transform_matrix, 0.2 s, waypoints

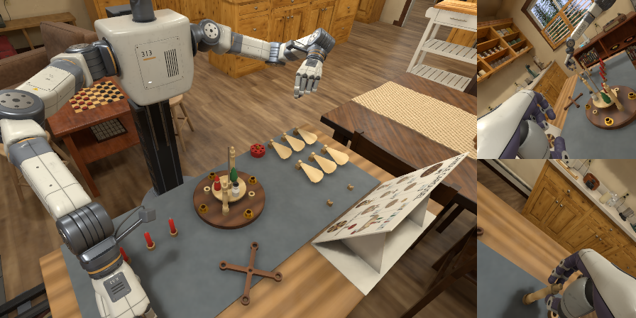R 755 -386 140, 0 0 -100, 100 0 0, 16, tips 15 30 124, 24 61 125, 6 62 125, -10 40 66, -21 39 59. L 517 295 290, 19 -36 -91, -43 81 -41, 18, tips 17 -24 107, 17 -70 108, 7 -44 74, -10 -40 66, -21 -39 59. Base. Camera 1019 -356 746, -57 46 -68, 61 79 2
right matrix: 0.003 1.000 0.004 0.755 1.000 -0.003 -0.002 -0.386 -0.002 0.004 -1.000 0.140; gripper: 0.016; thumb: 0.015 0.030 0.124; index: 0.024 0.061 0.125; middle: 0.006 0.062 0.125; ring: -0.010 0.040 0.066; little: -0.021 0.039 0.059
left matrix: -0.883 -0.430 0.190 0.517 -0.470 0.806 -0.360 0.295 0.002 -0.407 -0.913 0.290; gripper: 0.018; thumb: 0.017 -0.024 0.107; index: 0.017 -0.070 0.108; middle: 0.007 -0.044 0.074; ring: -0.010 -0.040 0.066; little: -0.021 -0.039 0.059
base: 0.000 0.000 0.000

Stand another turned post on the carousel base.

right gripper: 0.010; thumb: 0.015 0.033 0.124; index: 0.024 0.056 0.125; middle: 0.006 0.058 0.125
left matrix: -0.882 -0.430 0.190 0.517 -0.470 0.806 -0.360 0.295 0.002 -0.407 -0.914 0.290; index: 0.016 -0.070 0.107; middle: 0.007 -0.044 0.073
